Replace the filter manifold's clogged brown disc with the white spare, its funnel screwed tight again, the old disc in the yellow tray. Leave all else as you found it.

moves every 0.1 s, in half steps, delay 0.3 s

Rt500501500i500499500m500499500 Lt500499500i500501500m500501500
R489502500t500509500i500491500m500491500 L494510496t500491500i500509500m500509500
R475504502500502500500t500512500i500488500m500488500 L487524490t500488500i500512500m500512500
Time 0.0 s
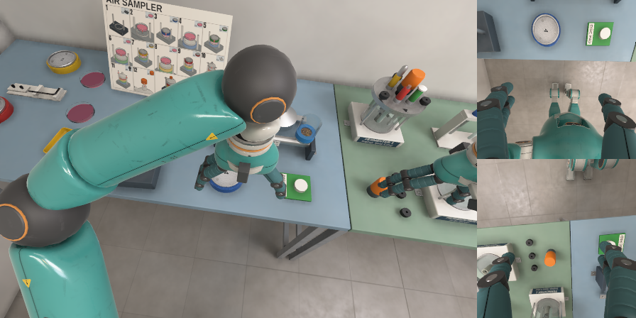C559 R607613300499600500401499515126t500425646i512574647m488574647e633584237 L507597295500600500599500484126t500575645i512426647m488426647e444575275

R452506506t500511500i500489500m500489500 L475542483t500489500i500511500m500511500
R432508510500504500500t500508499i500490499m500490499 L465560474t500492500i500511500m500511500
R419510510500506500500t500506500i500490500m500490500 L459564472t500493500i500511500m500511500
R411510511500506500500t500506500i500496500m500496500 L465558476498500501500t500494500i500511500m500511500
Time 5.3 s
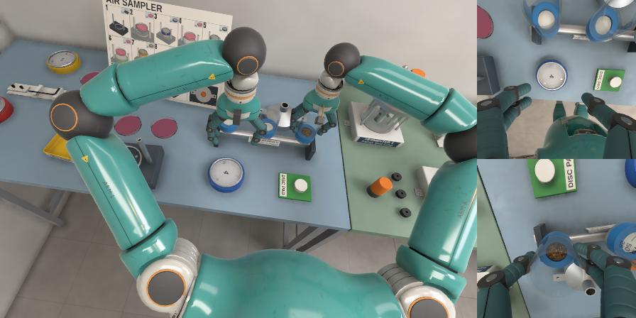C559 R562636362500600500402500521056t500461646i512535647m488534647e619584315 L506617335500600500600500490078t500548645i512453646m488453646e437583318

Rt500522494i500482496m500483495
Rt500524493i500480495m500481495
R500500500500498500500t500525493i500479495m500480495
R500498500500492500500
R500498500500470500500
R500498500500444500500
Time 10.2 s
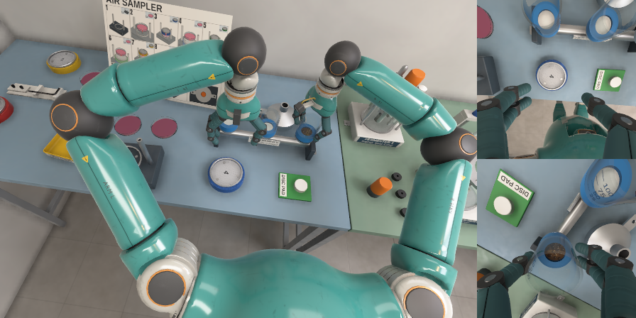C559 R562635362500600500457500590062t500458646i512537647m488537647e620598322 L506617335500600500600500490078t500548645i512453646m488453646e437583318

R502500499500608500500
R502500499500608500500e500482491
R500500500502606499500
R500500500502606499500
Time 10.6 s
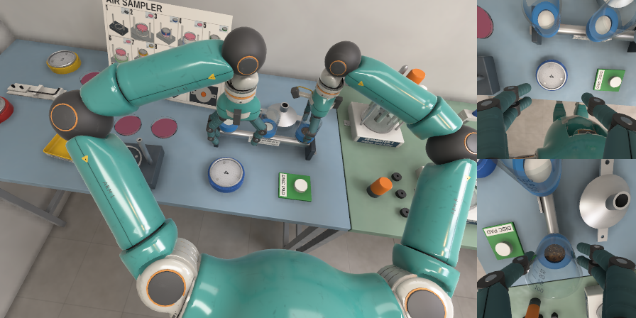C559 R562635362500600500524500597063t500459646i512539646m488539647e620595320 L506616335500600500600500490078t500548645i512453646m488453646e437583318

R500502500501606502500
R500500500501606502500e499482492
R500500500500606500500
R500500500500606500500
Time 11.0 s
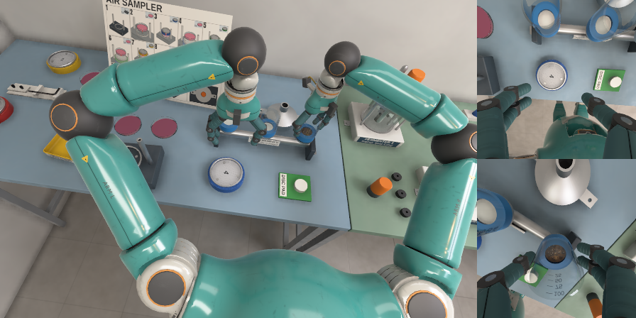C559 R562635362501600500587500549063t500459646i512539646m488539647e620592319 L506617335500600500600500490078t500548645i512453646m488453646e437583318

R500500500502606499500
R500500500502608499500e495478489
R499500498500608500500
R500500500500606500500
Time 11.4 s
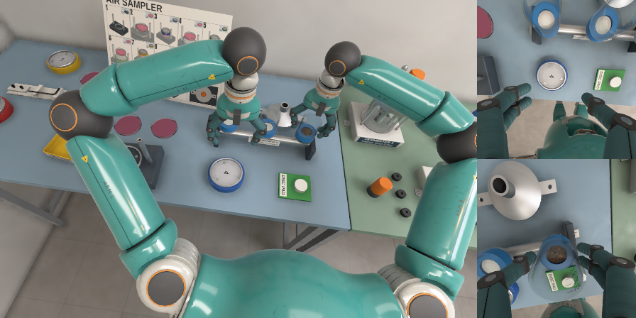C559 R562635362500600500596500471063t500459646i512539646m488539647e620588317 L506617335500600500600500490078t500548645i512453646m488453646e437583318

R501500502503606501500e500494496
R500500500503606501500
R500498500500606500500e500500500
R499498498500604500500
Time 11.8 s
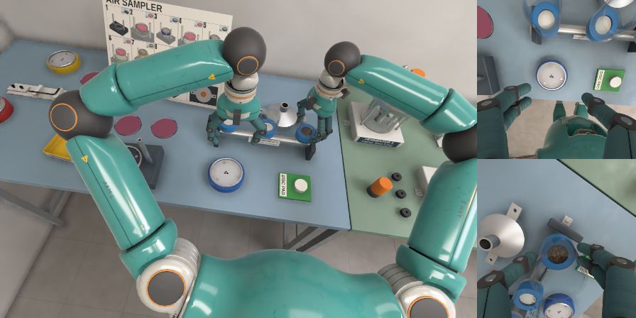C559 R562635362500600500535500406063t500459646i512539646m488539647e619585315 L506617335500600500600500490078t500548645i512453646m488453646e437583318

R500502500500592500500
R500500500500572500500
R500500500500540500500
R500500500500514500500
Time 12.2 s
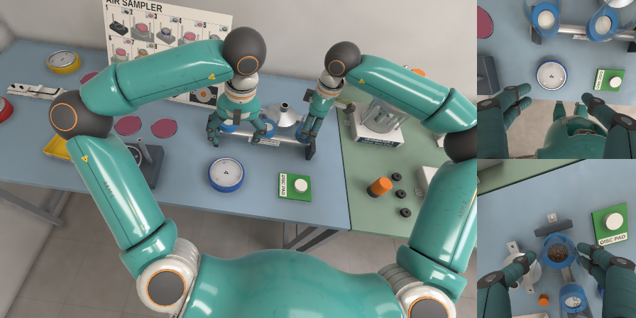C559 R562635362500600500458500409063t500459646i512539646m488539647e619584315 L506617335500600500600500490078t500548645i512453646m488453646e437583318

hold
hold
Rt500505500i500495500m500495500
hold
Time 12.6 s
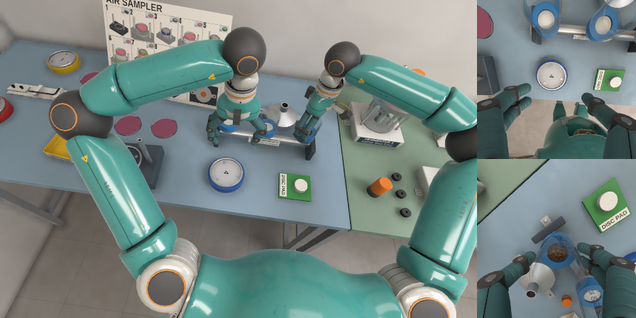C559 R562635362500600500436500423063t500459646i512539646m488539647e618582314 L506617335500600500600500490078t500548645i512453646m488453646e437583318

Rt500505500i500495500m500495500
Rt500505500i500501500m500495500
Rt500505500i500501500m500500499
Rt500505499i500495499m500496499
Rt500514497i500488498m500488498
Rt500522493i500481496m500481496
R500500500500486500500t500523493i500480496m500480496
R500500500500458500500t500524492i500480496m500479495
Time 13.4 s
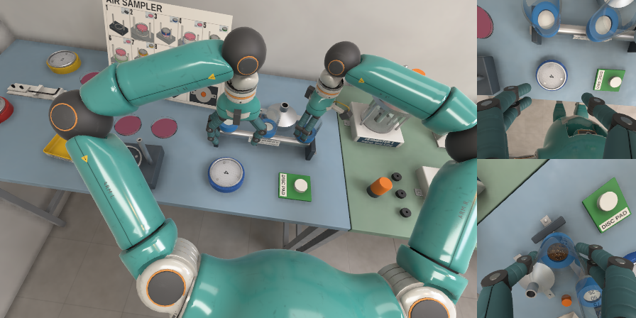C559 R562635362500600500436500423053t500466646i512536646m488536646e618582314 L506617335500600500600500490078t500548645i512453646m488453646e437583318

R500498500500432500500t500524493
R500498500500412500500
R502498499500402500500
R503498501500400500500
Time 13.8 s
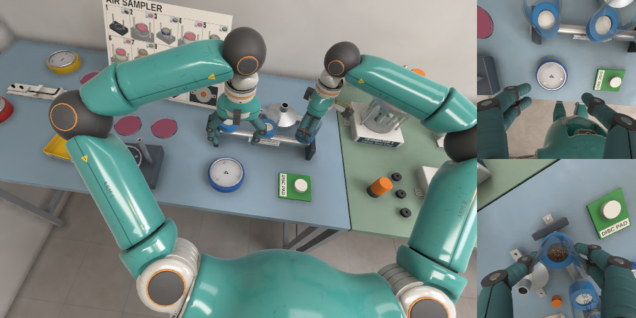C559 R562635362500600500454500411051t500467645i512535646m488534646e618583315 L506617335500600500600500490078t500548645i512453646m488453646e437583318

R503498501500400500500
R503498501499398498500
R503498503499398498500e501514506
R503498503500400500500
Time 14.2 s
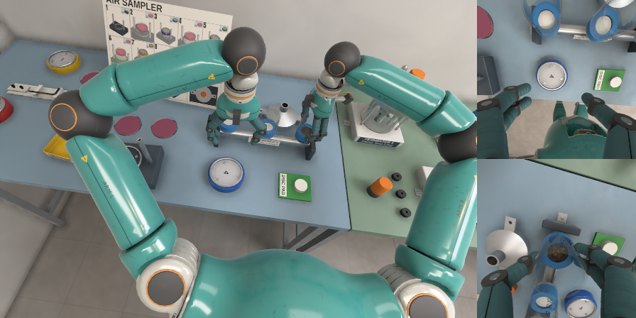C559 R561635362500600500526500403051t500467645i512535646m488534646e620588317 L506617335500600500600500490078t500548645i512453646m488453646e437583318

R505498502500400500500
R504498505500398500500e501512506
R504498505499398498500
R504498505500398500500
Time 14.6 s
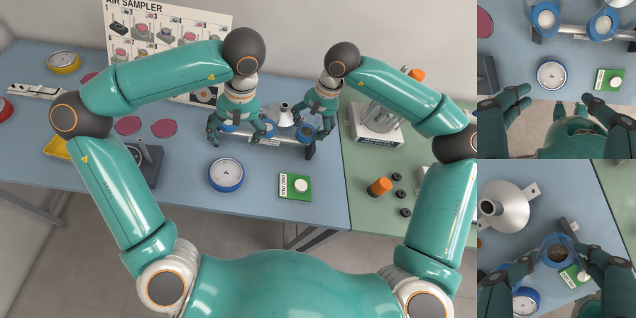C559 R561635361500600500581500441051t500467645i512535646m488534646e620591319 L506617335500600500600500490078t500548645i512453646m488453646e437583318

R503498507500400500500
R503498507502400499500e498508505
R501498508502400499500e497504503
R501498506500398500500
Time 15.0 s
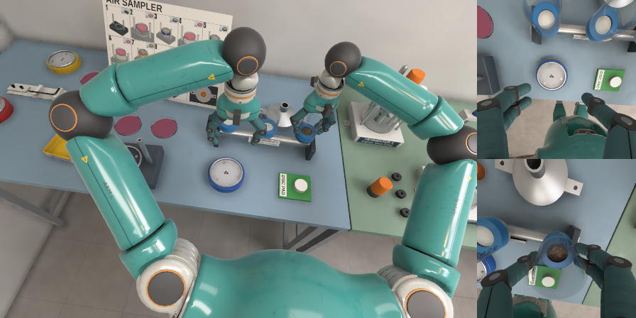C559 R561635361499600499597501524051t500466645i512534646m488534646e620595320 L506616335500600500600500490078t500548645i512453646m488453646e437583318

R501498506500398500500i500482496m500482496e495504504
R499498507500398500500e498492496
R499498507502400499500
R498498505502400499500
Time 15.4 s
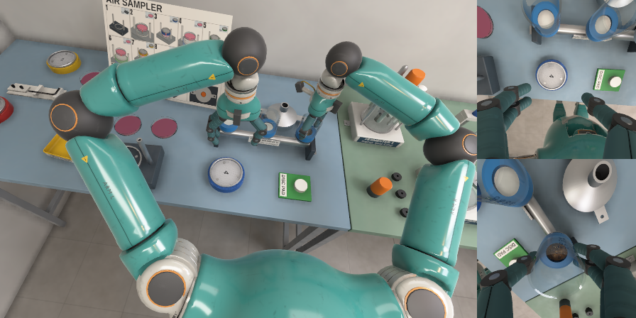C559 R562635361500600499553501585051t500466645i512534646m488533646e621597321 L506617335500600500600500490078t500548645i512453646m488453646e437583318

R498498505500406500500
R498500505500422500500
R499498503500446500500e498500501
R497492503501476502500
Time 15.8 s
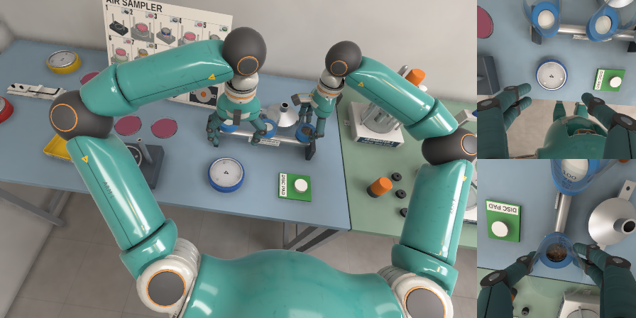C559 R562635361500600500479500598051t500465645i512533646m488532646e620598321 L506617335500600500600500490078t500548645i512453646m488453646e437583318

R497490503
R498496501502500499500
hold
R500500500500500500500
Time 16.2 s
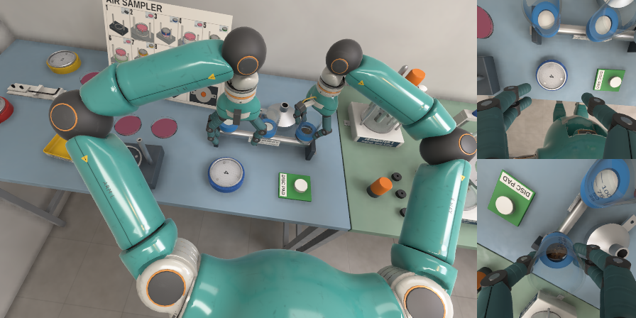C559 R562634362500600500449500586050t500466645i512534646m488532646e620598322 L506617335500600500600500490078t500548645i512453646m488453646e437583318

hold
hold
R500492500
R500482500 L503500501
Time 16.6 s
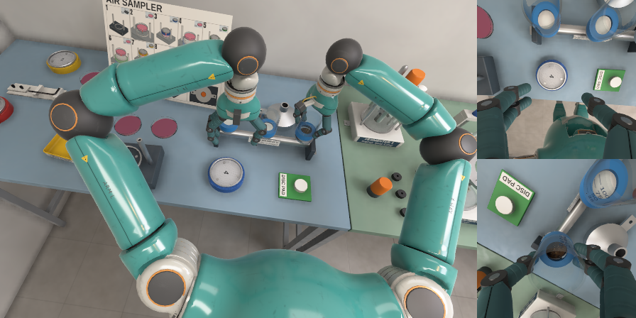C559 R562634362500600500449500586050t500466645i512534646m488532646e620598322 L506617335500600500600500490078t500548645i512453646m488453646e437583318

R503470497500504500500 L514500507
R511464495500508500500e501470487 L531500515
R536458488500514500500e521462473 L550502524
R561458480500518500500e543474468 L567502532
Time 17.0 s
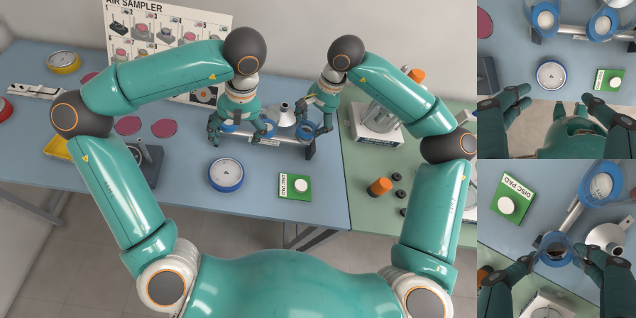C559 R562631362500600500449500586050t500466645i512534646m488532646e619597322 L506617336500600500600500490078t500548645i512453646m488453646e437583318

R582468473500520500500e564488461 L578502538
R592478470500522500500e569496458 L582502538
R595482469500522500500e571500453 L585502539
R595482469500522500500e566502451 L583500540
